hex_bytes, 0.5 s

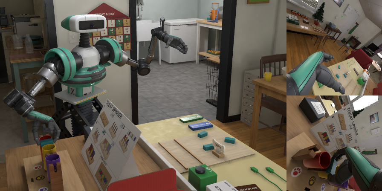R -410 620 1245, 17 91 -37, 92 -1 40, 47, tips 13 12 124, 24 73 125, 7 74 125, -10 42 59, -22 40 54. L 193 367 1946, 1 38 -93, -99 -12 -6, 96, tips 15 12 123, 21 -106 124, 4 -106 125, -13 -107 122, -28 -104 102. Base. Camera 1592, 0 32 95, 100 1 0

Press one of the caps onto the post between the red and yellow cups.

81080E8358008008007C67FF77C80C80784F80D80184080F8008008007FE8007F4800800800800800800000800800800800800800800800800800800800800800800800800800
